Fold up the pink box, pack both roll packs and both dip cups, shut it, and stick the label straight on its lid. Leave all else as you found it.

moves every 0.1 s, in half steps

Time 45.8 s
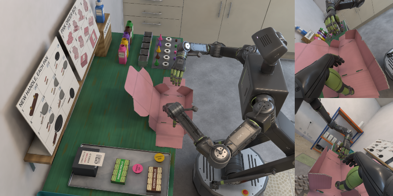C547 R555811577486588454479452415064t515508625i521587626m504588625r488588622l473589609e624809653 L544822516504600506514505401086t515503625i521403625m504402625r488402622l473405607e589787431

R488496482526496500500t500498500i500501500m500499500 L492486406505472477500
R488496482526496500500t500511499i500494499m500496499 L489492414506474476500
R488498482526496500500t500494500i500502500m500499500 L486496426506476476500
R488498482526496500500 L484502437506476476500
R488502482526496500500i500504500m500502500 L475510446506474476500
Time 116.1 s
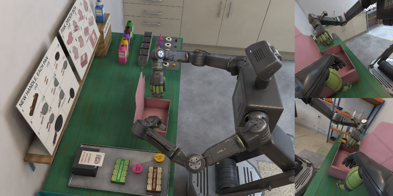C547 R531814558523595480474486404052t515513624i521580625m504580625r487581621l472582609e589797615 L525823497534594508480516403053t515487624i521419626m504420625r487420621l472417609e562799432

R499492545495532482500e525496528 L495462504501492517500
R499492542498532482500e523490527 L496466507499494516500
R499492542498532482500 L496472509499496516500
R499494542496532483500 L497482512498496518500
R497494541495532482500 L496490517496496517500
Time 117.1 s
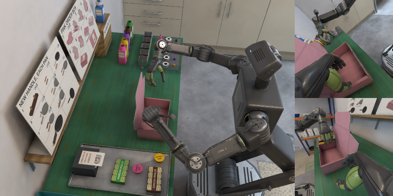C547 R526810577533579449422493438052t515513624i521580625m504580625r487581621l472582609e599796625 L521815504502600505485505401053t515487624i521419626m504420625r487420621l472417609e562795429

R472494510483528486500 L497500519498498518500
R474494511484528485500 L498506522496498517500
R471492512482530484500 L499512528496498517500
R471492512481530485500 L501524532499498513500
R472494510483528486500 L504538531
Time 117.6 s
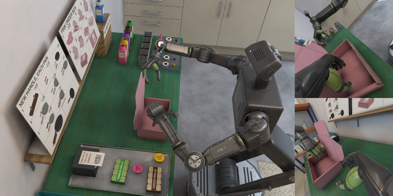C547 R516808580526562426406497465052t515513624i521580625m504580625r487581621l472582609e599798624 L519820512487599502487500401053t515487624i521419626m504420625r487420621l472417609e561797431

R460494507482528488500 L505546525
R442494505480528490500 L505550518
R423494500478528493500 L504552512
R410496499477528495500 L503554507
R424498489482522498500 L503544502
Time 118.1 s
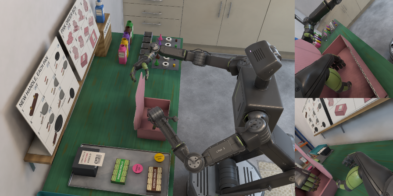C547 R496807580510544410401501490052t515513624i521580625m504580625r487581621l472582609e591798617 L520834517487599502487500401053t515487624i521419626m504420625r487420621l472417609e563804434

R456498476493512500500e474492474 L503526499
R477498469499506502500 L503514499
R485498469502504501500 L504512498499500502500
R484498466502504501500 L501512498
R481498466 L501516498
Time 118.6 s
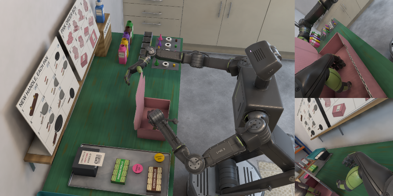C547 R490807573505542409400500494052t515513624i521580625m504580625r487581621l472582609e586798611 L520837517486599502487501401053t515487624i521420625m504420625r487420621l472417609e564806434

R486500474500502500500 L500518496
R493500488500502500500 L500518496i500499500
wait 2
L500518496t500499500
Li500499501
R501498498
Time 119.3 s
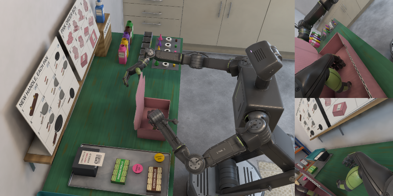C547 R488807570504542409400500496052t515513624i521580625m504580625r487581621l472582609e585798609 L520837517486599503487501401052t515487624i521420625m504420625r487420621l472417609e564806434

R502496497 Li500499501
hold
hold
R506498499 Li500498501
R529494495500506500500
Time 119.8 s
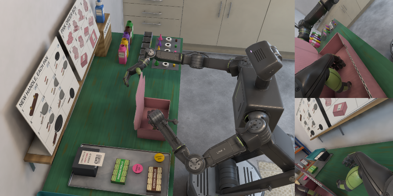C547 R489807570503542409400500496052t515513624i521580625m504580625r487581621l472582609e585798610 L520837517486599504487502401052t515487624i521420625m504420625r487420621l472417609e564806434

R556490491500510500500
R571492482503516499500 Lt499499500
R574494470504522498500
R565494454506526499500e569484559 Lt499498500
R546494439506526499500t501498501 Li500497500
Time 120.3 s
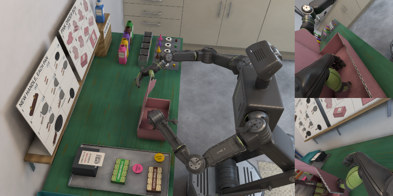C547 R506805563486546413401500516048t513517623i521580625m504580625r487581621l472582609e605801627 L520837518486599504487502401051t514487624i521421626m504420625r487420621l472417609e564806434

R528496430506526499500t502496501
R502496420506526499500t504494501 Lt500499500i500496500
R472496422506528499500 Li500496501
R442498443504524500500t504496500
R428498468502516501500 Lt501500500
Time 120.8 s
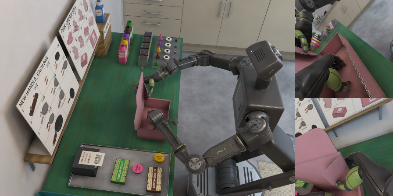C547 R501805548468550419407500536054t515511624i521580625m504580625r487581621l472582609e599802622 L520837517486599504487502401051t514486624i521420625m504420625r487420621l472417609e564806434

R450500485
R480500494501504498500 Li501496500
Rt501502501
Rt500503501 Lt501501500
Rt500504500 Lt501502501
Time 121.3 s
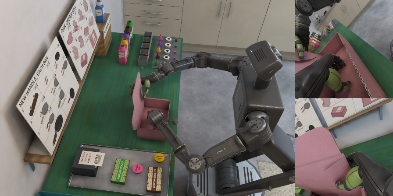C547 R495805546466550421408500540055t516510625i521580625m504580625r487581621l472582609e594802617 L519837517486599504487502401051t515485624i521420625m504420625r487420621l472417609e564806434

R504498500500498500500t500505500
R540498512499492502500t500505500 Li500496501
R574496526497482501500t500505500e557482559 Lt501503500
R572498551496474500500e567476562 Li500497501
R552498574496468500500t499503499e563492546
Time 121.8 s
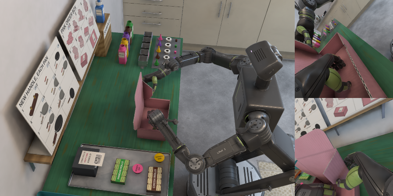C547 R508805554478549416403501526050t516515625i521580625m504580625r487581621l472582609e604799627 L520837517486599503487502401052t515486624i521420625m504420625r487420621l472417609e564806434

R529498588496468500500t499499499e546508525 Lt501503500
R512498591497468501500t499498500e522510510
R505496570499474502500
R502496530
Li501495500
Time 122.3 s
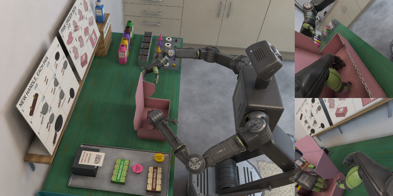C547 R512805571495547412400500506051t515514625i521580625m504580625r487581621l472582609e610801630 L520837517486599504487502401052t515487624i521421625m504420625r487420621l472417609e564806434

R500498496500500500500 Lt501501500
Rt500501500i500499500m500499500r500499500l500498500
R512500496504498500500t500504500r500498500 L500490493i500495501
R532502492512496500500t500509499i500496500m500497500l500499500 L496448488e486466496
R546502487514494500500t500504499i500498500m500499500 L495408478500502500500t500500501i500499500
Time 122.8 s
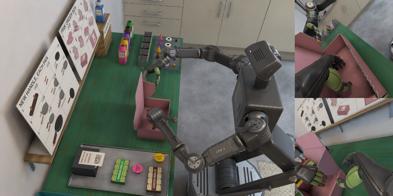C547 R516806570496552414400500504043t515519624i521578625m504578625r487579621l472581609e612800631 L518831516486599502487500401056t516488624i521415626m504420625r487420621l472417609e563804433

R554500487514492500500t500498500i500499500 L498396463t499499500i500504499
R552502486516492501500i500501500 L503414444500496496500
R548502485516494501500 L506436428501490487500
R548502485514492500500 L509458420504486479500i500501500
R548502485516492498500 L510472423505482474500
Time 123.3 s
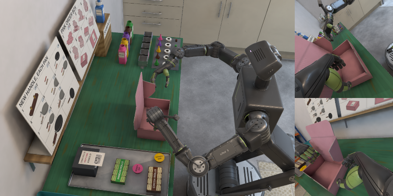C547 R529807566502563423400500498047t515516624i521578625m504579625r487579621l472581609e619796636 L520813499497600504494504400052t515487624i521419625m504420625r487420621l472417609e564795424

R546502487517494499500 L511482428506482473500
R549502487516492501500 L511484428506480473500
R536500481519494500500 L504490438506480473500
R517498473525496502500 L492498457506478473500
R502496468529496502500 L484504470507476474500
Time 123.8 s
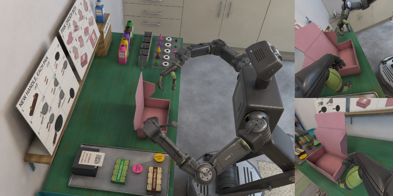C547 R538808562504577437400500493047t515516624i521578625m504579625r487579621l472581609e621792638 L521810484521597512515509401052t515487624i521419625m504420625r487420621l472417609e569795415

R497496467529498502500 L480504473506474476500
R501496465531500503500 L481502471505474477500
R501496465531498503500 L484502470505476477500
R501496465531498503500 L485502471506476476500
R500496467531498503500e443482470 L483502475508474477500
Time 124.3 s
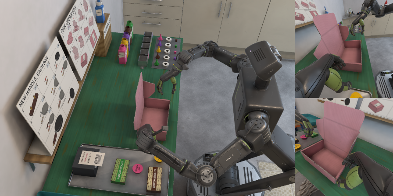C547 R537809553503592462400500492047t515516624i521578625m504579625r487579621l472581609e607791632 L516811477539589525540508409052t515487624i521419625m504420625r487420621l472417609e570795413

R500496467531498503500 L480500480510474478500
R500496467529500502500 L474498485510474480500
R503498466531500503500 L471496493512474482500
R502498468531498503500 L470492495512472482500
R500498467532498502500 L470492495512472482500e496498502
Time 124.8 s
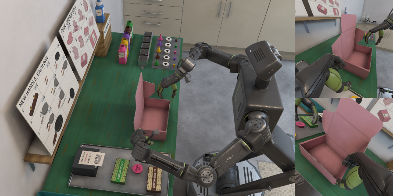C547 R537809545501599489400500491047t515516624i521578625m504579625r487579621l472581609e591786621 L509810474546577545563507422052t515487624i521419625m504420625r487420621l472417609e570796413

R500498467532498502500 L472494496514472483500e499498497
R496502462529498502500 L472494496514472483500e500502500
R487506458528498504500 L472492496512472482500
R469520456522498502500 L471492498514472483500
R448536455511496502500 L469494499514474483500
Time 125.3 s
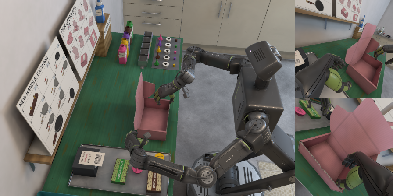C547 R531812535499599514401501489047t515516624i521578625m504579625r487579621l472581609e577781605 L500808474544561565581503442052t515487624i521420625m504420625r487420621l472417609e570797413

R442554465 L459496504515474484500
R449570479 L442494512516472486500
R464582493e500536486 L428494520518472488500
R481588500e506540494 L417494525521474490500
R492572502e508536498 L437496528516480494500
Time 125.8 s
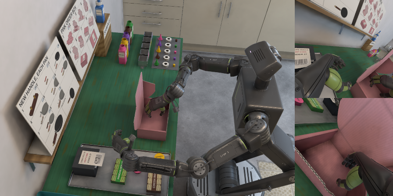C547 R520833530499599514401501488047t515516624i521578625m504579625r487579621l472581609e575790597 L481807479534543584593500463052t515487624i521420625m504420625r487419621l472417609e564796424

R499540502 L472494532506488499500
R504518500 L494494534
R504512500 L503496535499496502500
R502514501 L502496537
R501514503500500500500 L502496534500496500500
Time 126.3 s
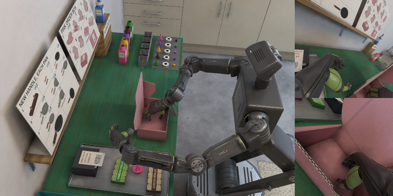C547 R520838530498599514401499488047t515516624i521577625m504579625r487579621l472581609e576794597 L479806487530542586595500467052t515487624i521420625m504420625r487419621l472417609e562796428

R502514504 L501496527
Ri500502501 L501498513
hold
Ri500503501
hold
Ri501504501
Ri501505501
L502498501
Ri501506501
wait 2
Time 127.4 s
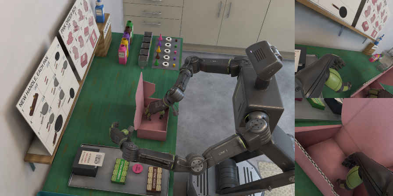C547 R520838530497599513401498488047t515515624i521576625m504579625r487579621l472581609e576794597 L479806490529542586595500469052t515487624i521420625m504420625r487419621l472417609e562797429

Ri501507501 L531496496500494500500
L561496494499490502500
Ri501508501 L574494500497484501500e565526406
L575492517497478501500
Ri501509501 L569494540494474501500
